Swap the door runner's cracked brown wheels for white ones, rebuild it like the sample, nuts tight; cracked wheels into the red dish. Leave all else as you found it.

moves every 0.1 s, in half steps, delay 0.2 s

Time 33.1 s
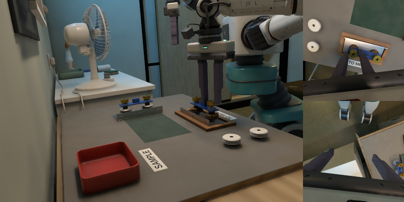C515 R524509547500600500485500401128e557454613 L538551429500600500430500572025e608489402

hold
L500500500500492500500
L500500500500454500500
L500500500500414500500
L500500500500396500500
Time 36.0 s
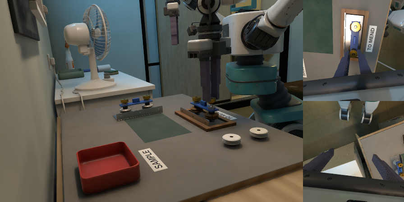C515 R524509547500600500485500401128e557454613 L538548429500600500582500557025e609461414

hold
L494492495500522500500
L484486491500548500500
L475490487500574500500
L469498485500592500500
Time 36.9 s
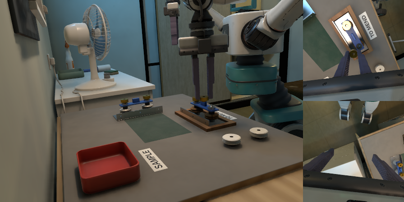C515 R524509547500600500485500401128e557454613 L531546426500600500599500489025e604470408

L467500484500600500500
L467500484500600500500
L469504482499600502500
L469508482499600502500
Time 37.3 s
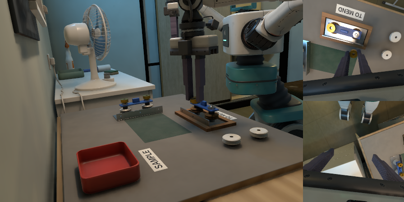C515 R524509547500600500485500401128e557454613 L524546422500600501563500423025e597480403

L467520484499600502500
L469536485498596499500
L477556488498572499500
L486568492499544502500
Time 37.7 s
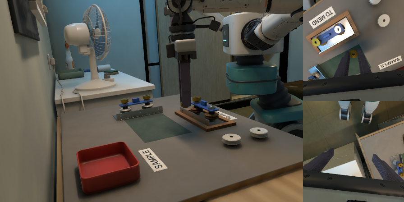C515 R524509547500600500485500401128e557454613 L517549418500600501492501400025e590488401

L495560496499520502500
L498542499
L499522502
hold
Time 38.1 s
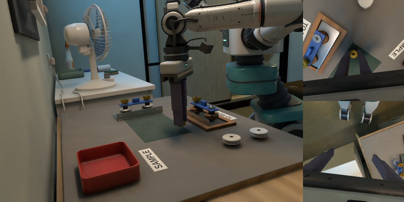C515 R524509547500600500485500401128e557454613 L514562416501600500456500410025e587492401

hold
L500500500500500500513
hold
hold
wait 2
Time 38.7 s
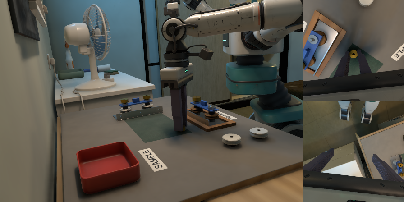C515 R524509547500600500485500401128e557454613 L513564416500600500456500410025e587492401

hold
L500488500
L500466500500502500500
L504446508500518500500
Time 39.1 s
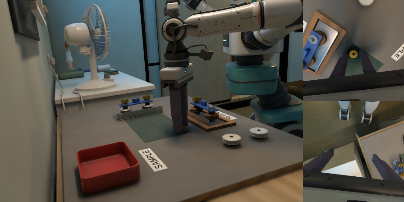C515 R524509547500600500485500401128e557454613 L513564416500600500456500410038e587492401

L510434520500544500500
L516440529500570500500
L522458538500592500500
L522478544501606498500
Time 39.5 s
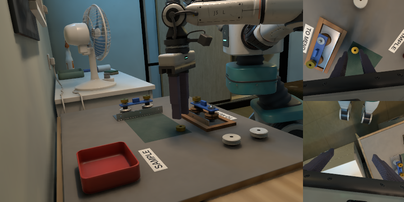C515 R524509547500600500485500401128e557454613 L514554418500600500442500419038e587492401

L524490545501608498500
L523496547500608500500
L523498547500608500500
L524498545501608498500
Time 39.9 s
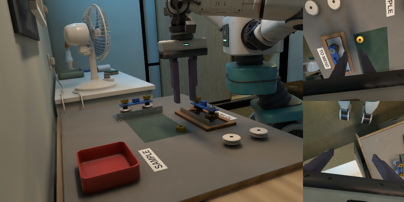C515 R524509547500600500485500401128e557454613 L519547427500600500402500481038e589491401

L524496545501610498500
L523496547500610500500
L523496547500608500500
L522500544501604498500
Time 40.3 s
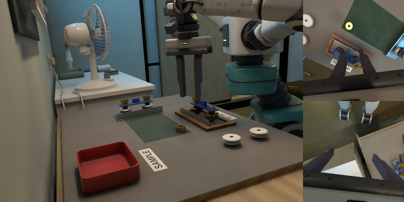C515 R524509547500600500485500401128e557454613 L525547437500600500420500560038e588493400

L520504540501596498500
L514514528503570500500
L507528515502534501500
L504528505500510500500
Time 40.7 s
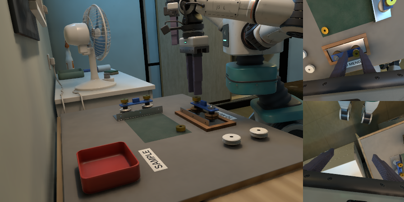C515 R524509547500600500485500401128e557454613 L530547447500600499487501599038e586496400

hold
hold
hold
L498500499500500500462
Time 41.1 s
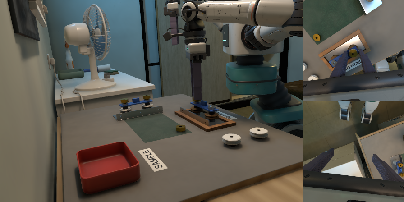C515 R524509547500600500485500401128e557454613 L531551449500600500503500600038e587495400

hold
L498500499
hold
hold
L498500499500492500500
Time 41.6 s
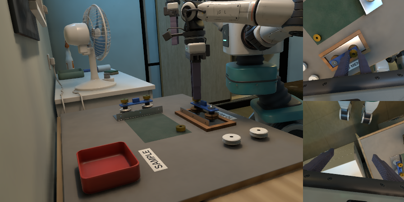C515 R524509547500600500485500401128e557454613 L530551449500600500503500600025e587495400

L498500499500456500500
L500500500500416500500
L500500500500396500500
L500500500500394500500
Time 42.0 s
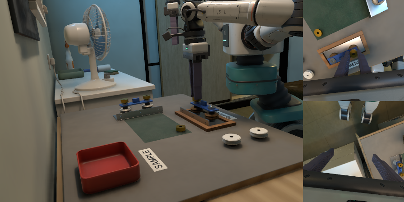C515 R524509547500600500485500401128e557454613 L530551449500600500480500598025e587495400

L500500500500396500500
L500500500500396500500
L500500500500394500500
L500500500500394500500
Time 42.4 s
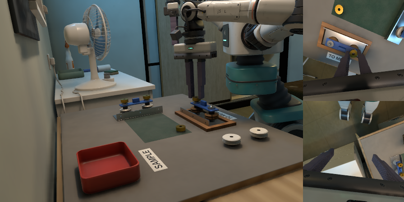C515 R524509547500600500485500401128e557454613 L530551449500600500416500554025e587494400

L500500500500396500500
L498500499500396500500e500500500
L497500500500396500500
L497500500500396500500
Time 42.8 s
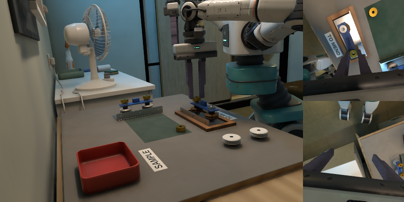C515 R524509547500600500485500401128e557454613 L531551449500600500403500478025e588492401

L497500500500396500500
L498500499500396500500
L498500499500396500500
L498500499500394500500
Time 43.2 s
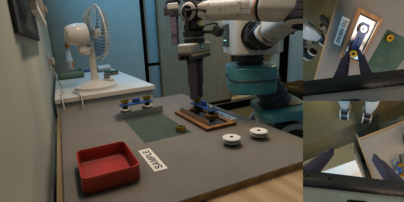C515 R524509547500600500485500401128e557454613 L531551449500600500447500415025e588491401

L498500499500394500500
L498500499500396500500
L498500499500396500500
L498500499500396500500e503488502
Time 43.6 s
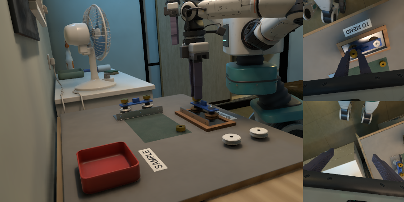C515 R524509547500600500485500401128e557454613 L531551449500600500524500403025e589488401

L498500499500396500500
L498500499500394500500
L498500499500394500500
L498500499500396500500
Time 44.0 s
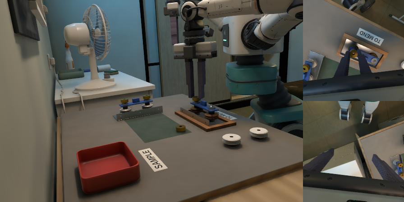C515 R524509547500600500485500401128e557454613 L531551449500600500586500449025e589485402

L498500499500396500500
L498500499500402500500
L498500499500440500500
L498500499500480500500
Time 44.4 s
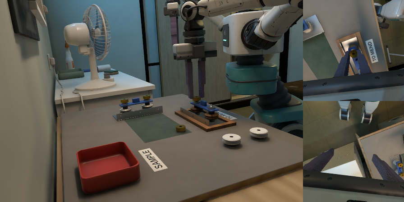C515 R524509547500600500485500401128e557454613 L531551449500600500597500526025e590479404

hold
hold
L498500499500500500510
hold
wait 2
